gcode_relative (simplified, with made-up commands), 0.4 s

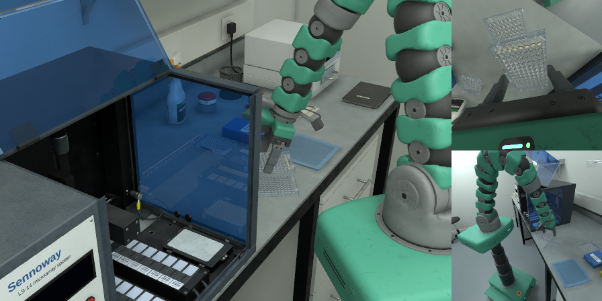R 447 182 108, 9 27 -96, -99 14 -5, 80. Camera -703 554 800, 85 -20 -49, -22 -97 1

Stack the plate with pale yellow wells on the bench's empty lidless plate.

G91 G1 X18.1 Y-18.9 Z-37.2 A0.0 B0.0 C-0.5 S73.8
